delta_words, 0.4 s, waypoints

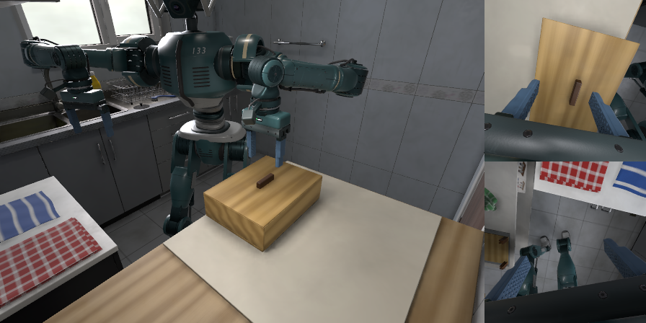R -460 289 741, 0 100 0, -96 0 28, 110. L 51 312 589, 1 100 0, -75 1 66, 75. Base. Camera 534, -1 48 88, 100 3 0

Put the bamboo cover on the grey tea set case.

R right 0 L left 1 up 2 near 6 tipaway 0 B500500500
